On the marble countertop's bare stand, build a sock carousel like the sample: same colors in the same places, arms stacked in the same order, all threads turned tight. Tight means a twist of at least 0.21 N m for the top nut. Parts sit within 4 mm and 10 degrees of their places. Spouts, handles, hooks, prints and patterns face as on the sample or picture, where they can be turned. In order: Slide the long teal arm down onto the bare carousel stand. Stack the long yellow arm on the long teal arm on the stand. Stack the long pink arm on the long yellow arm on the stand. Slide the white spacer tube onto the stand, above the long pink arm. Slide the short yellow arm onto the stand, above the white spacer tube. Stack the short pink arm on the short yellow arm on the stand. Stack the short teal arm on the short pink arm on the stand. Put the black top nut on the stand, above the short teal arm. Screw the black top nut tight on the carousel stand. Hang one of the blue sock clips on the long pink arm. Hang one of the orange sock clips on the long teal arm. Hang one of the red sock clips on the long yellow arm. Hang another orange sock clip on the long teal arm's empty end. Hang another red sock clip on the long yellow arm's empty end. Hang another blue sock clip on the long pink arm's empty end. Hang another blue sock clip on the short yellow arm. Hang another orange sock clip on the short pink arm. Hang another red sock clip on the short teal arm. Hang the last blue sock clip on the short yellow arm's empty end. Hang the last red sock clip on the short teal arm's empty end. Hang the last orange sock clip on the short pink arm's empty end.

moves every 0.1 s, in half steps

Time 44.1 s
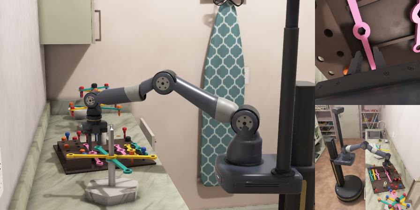C511 R431648717500600500594500535028e510567698

R499534497
R503526499
R503516499
hold
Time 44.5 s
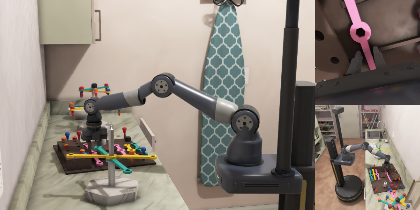C511 R430654717500600500594500535028e508570698

hold
hold
R502498501499502502471
hold
R504496502500500500500
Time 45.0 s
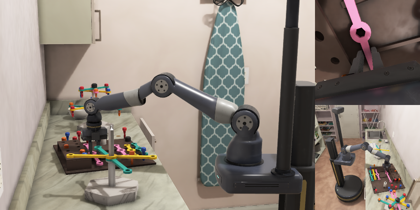C511 R430654717500600500594501534016e509570698

hold
hold
hold
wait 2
R501480498
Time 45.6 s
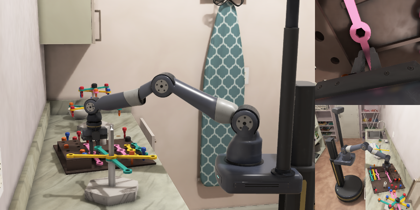C511 R430654717500600500594500534014e509570698

R501460498
R503440493
R507430484
R511420465
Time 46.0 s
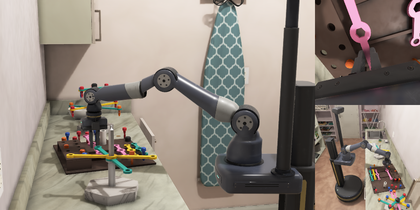C511 R431640714500600500594500534014e511564697

R514414449500504500500
R516416435500514500500
R519420427500522500500
R520428421500524500500
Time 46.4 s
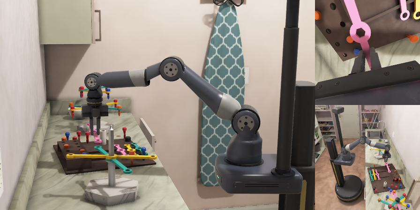C511 R434623700499600500597501523014e517551689

R521434418499524497500
R521436413498526499500
R524440412500526500500
R524444410500524500500
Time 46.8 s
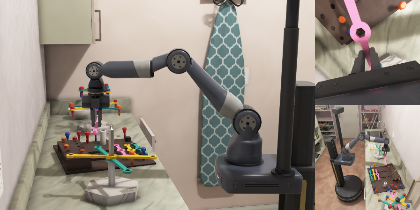C511 R439609681499600500600501504014e523543680

R523448408498524499500
R522450407498526499500
R524452406500526500500
R525454404500524500500
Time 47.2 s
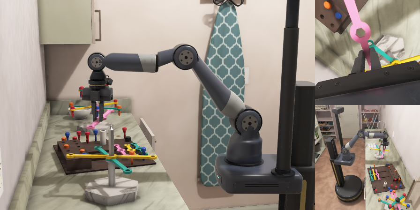C511 R444599659499600500599501484014e528538671

R524458406498524499500
R525462404498526499500
R526464402500526500500
R527468400500524500500
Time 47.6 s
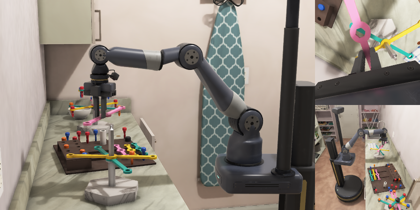C511 R449591638499600500594501465014e530537662

R527472400498524499500
R524480406498524499500
R524488412500522500500
R518504436500518500500
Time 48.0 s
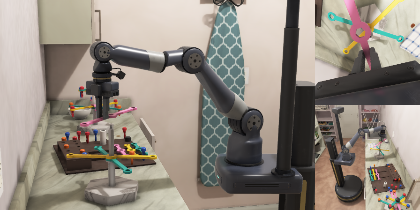C511 R454588617500600500586501450014e531539652

R511512459498512499500
R505510483498506499500
hold
hold
R503498503
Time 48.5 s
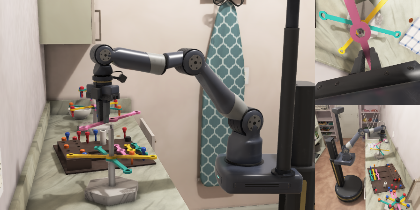C511 R455590613500600500584500446014e531541650

R503500503
R498506504
R494514504
R497520503
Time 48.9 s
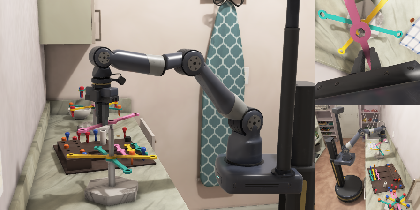C511 R454592614500600500584500446014e530541649

R501520503499502502500
hold
R503500503
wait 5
R503498503
hold
hold
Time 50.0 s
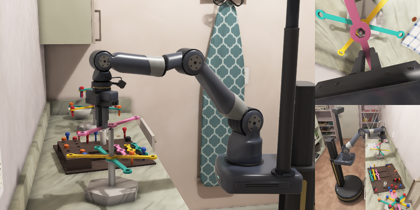C511 R454595614499600499584500446014e531541650

hold
R501506503
R502514501
R504516502
R504516502
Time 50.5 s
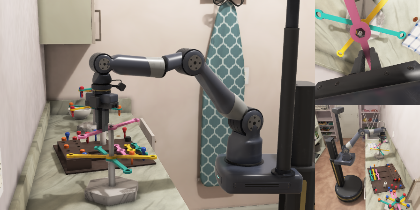C511 R454597614499600499584500446014e531541650

R503524503
R501536503
R503552503
R503566503
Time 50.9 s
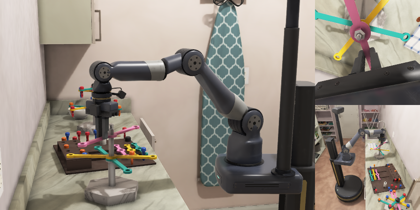C511 R454606614499600499584500446014e530541650

R503570503
R503564503
R503548503
R503530503
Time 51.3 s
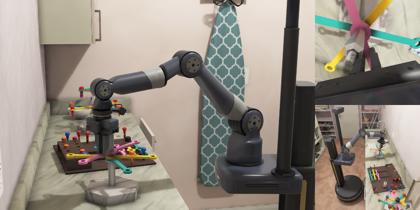C511 R453620614499600499584500446014e529543649

R503512503
hold
hold
R503498503500500500519
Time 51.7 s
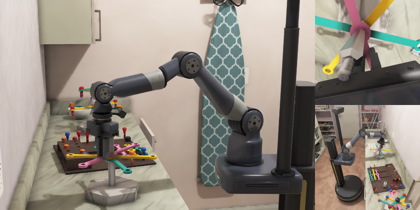C511 R453622614499600500584500446014e528543649

hold
hold
hold
hold
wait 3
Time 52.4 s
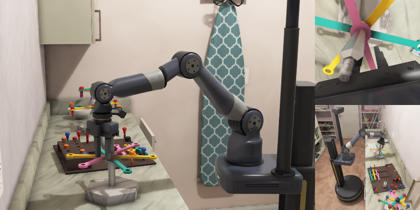C511 R453622614499600500584500446033e528543649

R498486499500500500514
R494474499500502500500
R484472502497506501500
R475474507497508501500
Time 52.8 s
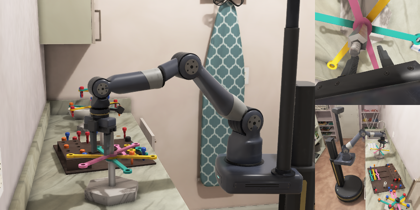C511 R451617613499600499582500443047e527544649

R470474519497510503500
R467472536497514503500
R467474560496518505500
R470478578493522506500
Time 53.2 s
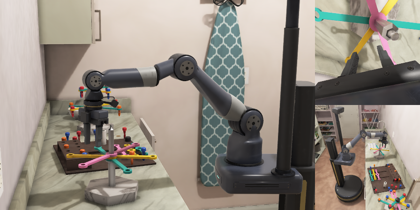C511 R443612623496600496575500434047e524546653

R474480593493524506500
R475484605495526507500
R481490607495526507500
R485492609495526507500
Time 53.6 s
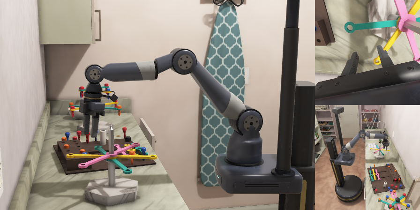C511 R438609645491599493561500421047e525541664

R486494610495526507500
R488496611497526507500
R491500610497526507500
R491500610496526509500
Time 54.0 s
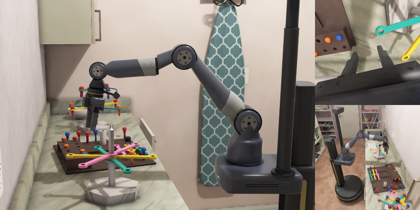C511 R434609669484598492544500410047e527538675

R493502610497526507500
R495502611499526508500
R495504609499526508500
R496506612499526508500
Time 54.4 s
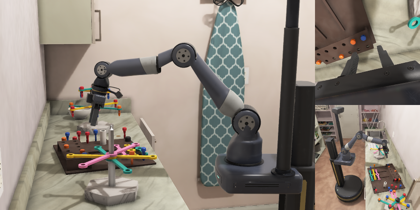C511 R432610694477597494525500403047e528537685

R496508612499526508500
R497508610499526508500
R497510610500526509500
R499512611500526509500
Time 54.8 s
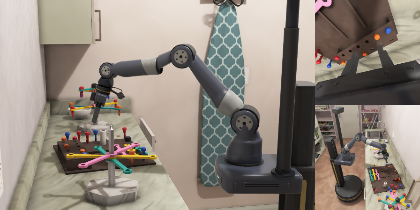C511 R431613718470595498505500400047e528539695

R499512611500526509500
R499514611500526509500
R501516612502526510500
R501518612502528510500
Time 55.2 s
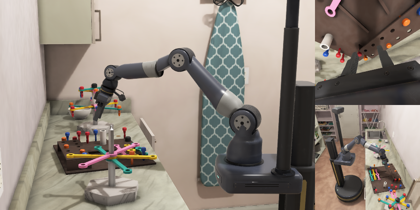C511 R430617743464593505485500401047e527544705

R501520607502528510500
R502524608503526508500
R503528606503526508500
R502534604503526508500
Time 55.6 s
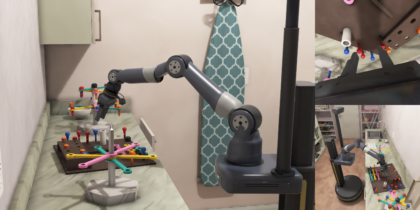C511 R430623767460591514465500406047e525552715

R503540597505524509500
R504546585505522509500
R505544557504518506500
R504538530503514503500
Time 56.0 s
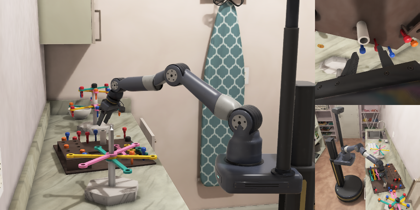C511 R430633783459588523452500412047e523562723

R502520510
R502506501
hold
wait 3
R502498496
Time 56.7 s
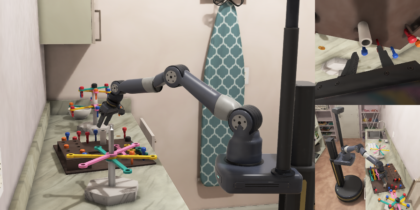C511 R430635784459588524450500413047e523563724

R502498495
hold
hold
hold
R505512498
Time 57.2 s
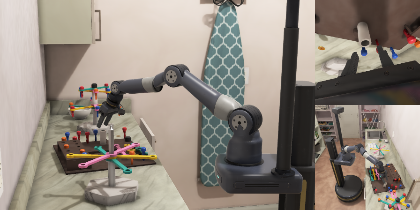C511 R430635783459588524450500413047e523563724

R508526497
R507532499
R504530500
R503530499
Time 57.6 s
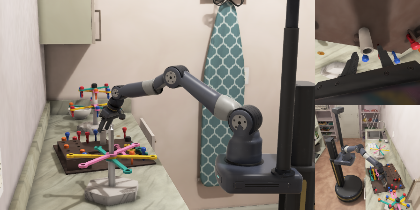C511 R431641783459588524450500413047e522565724

R503524499
R503512499
R503502499
hold
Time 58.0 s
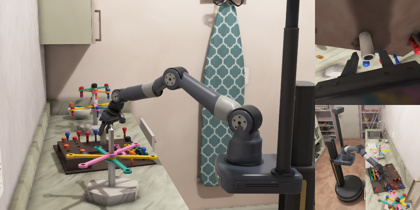C511 R431645783459588524450500413047e522566725

hold
R501498498500502500460
R501498498500502500460
R503498499500500500460
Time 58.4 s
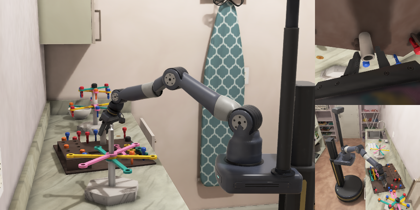C511 R431645783459588524449500414033e522566724

R503496499499500502462
hold
R503498499
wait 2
R500488496
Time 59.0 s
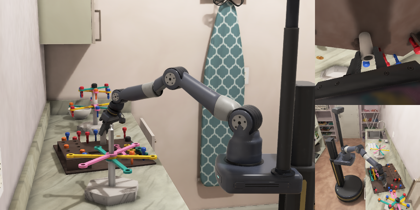C511 R431645783458588524449499414030e522566724

R499478493
R498472490
R500472491500498500500
R504470480500496500500
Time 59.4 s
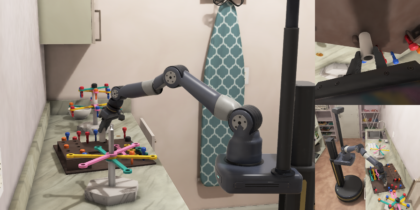C511 R430640781458588524450500413030e522564723

R507468464500492500500
R509460440500488500500
R512454422500486500500
R514448410500484500500
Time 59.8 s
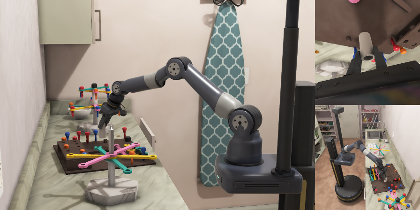C511 R432632769456588520457500410030e526552717

R515450406500482500500
R516452404500482500500
R517452402500482500500
R515452402500482500500
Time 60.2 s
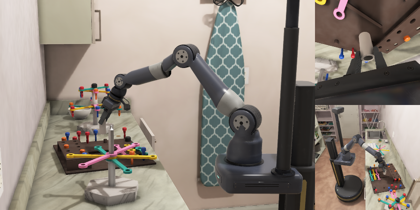C511 R435622748454587515470500405030e533538706

R515454402498482499500
R516456404498482499500
R517454402500482500500
R515456402500482500500
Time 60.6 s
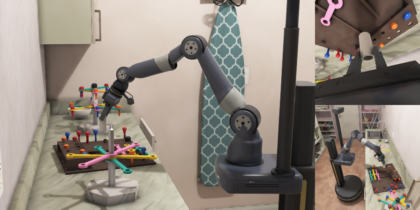C511 R439612727452587508483500401030e540529696

R515456402500482500500
R517456402498482499500
R517458402498482499500
R515458402500482500500
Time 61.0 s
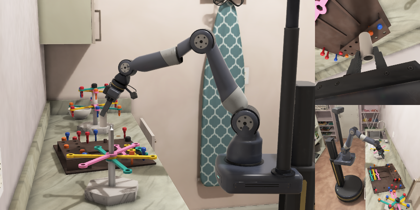C511 R442603705452588502497500400030e548523687

R517458398500482500500
R518458401498482499500
R517460402498482499500
R516460400500482500500
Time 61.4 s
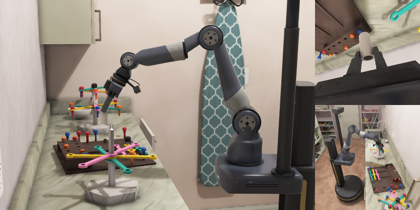C511 R446594683452588495510500401030e554519680

R516460400500482500500
R516462400500482500500
R518462401500482500500
R518464401498482499500
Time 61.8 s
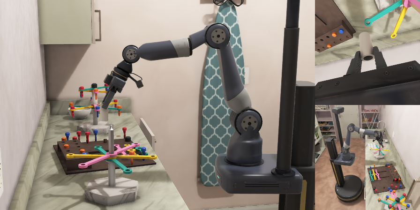C511 R449585660453588489523501403030e559518675

R518464401497482501500
R517466398499480502500
R518468399500482500500
R517474402498482499500
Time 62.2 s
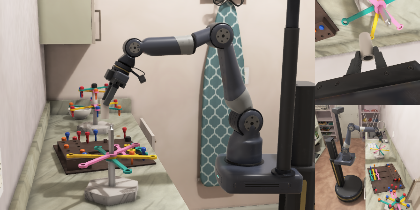C511 R453578638455588483537501407030e560517669

R515482411498484499500
R512494433500488500500
R509506456500492500500
R504506480
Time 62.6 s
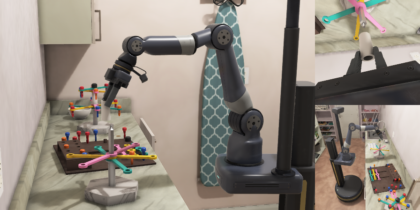C511 R455577622457588479545500411030e559519665

R502500495497498501500
hold
R503498503500500500500
hold
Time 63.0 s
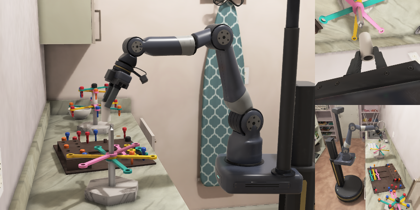C511 R456577621457588478546500411030e559519665

R505500504
R517506512
R527512518
R521520516
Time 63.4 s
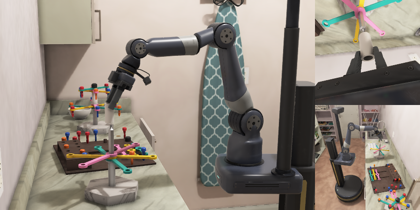C511 R459579623457588478546500411030e561517666

R511528509
R505526504
R503524503
R501522503
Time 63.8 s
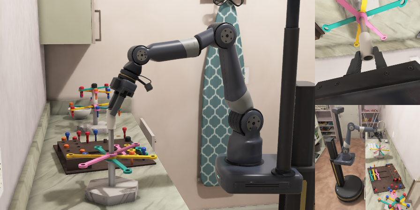C511 R460585624457588478546500411030e562517667

R502524501
R503542503
R503558503
R502572505
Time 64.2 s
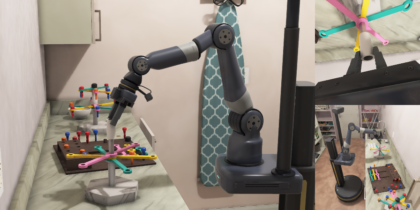C511 R460596623457587477546500411030e560518666

R502576505
R502562505
R502542505
R502520505
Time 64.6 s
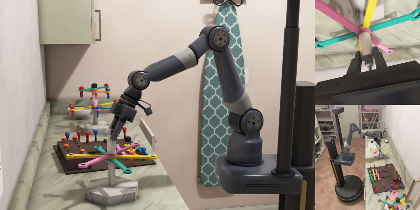C511 R459608623457588478546500411030e556520664

hold
hold
R504500506500500500514
hold
hold
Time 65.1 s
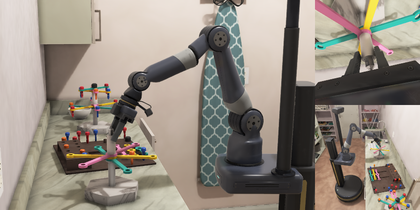C511 R460608624457588478546500411039e555520664

hold
hold
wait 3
R500498504
hold
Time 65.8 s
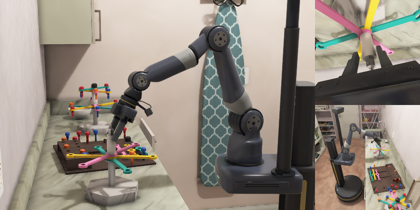C511 R460608624457588478546500411044e555520664

hold
hold
R502476501500500500486
R502452501
R501438503
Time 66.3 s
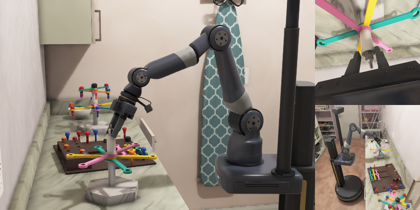C511 R460603624458588478546500411032e557519665

R499434506500502500500
R500442511501506498500
R500452515502512496500
R500460524502516496500
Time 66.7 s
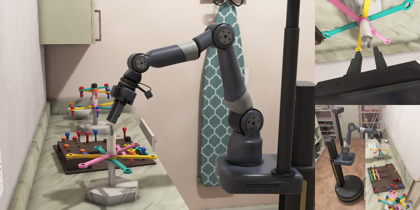C511 R460591625458589480542499409030e560518666

R503466534502516496500
R504476556502520495500
R505486577503524493500
R507500593501530492500
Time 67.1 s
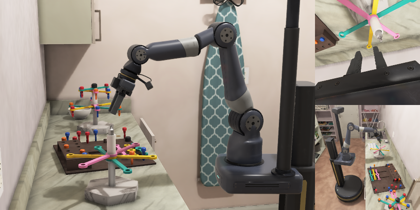C511 R460586637459591488528500404030e563517669

R507514604502534490500
R506524605502534490500
R507530604502534490500
R508534602500536489500
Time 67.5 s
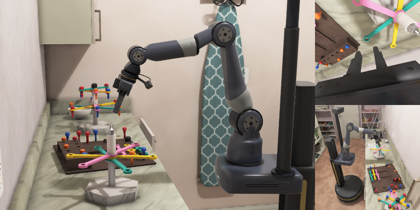C511 R461591659464593499502499400030e563516673

R507538604500536491500
R508542602500536491500
R509544598500536491500
R509548598498534490500
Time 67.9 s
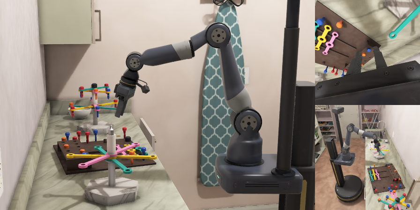C511 R462600681472596507474499403030e559518678

R508546595498534490500
R508548595496536489500
R508548591495534491500
R508550591497534492500
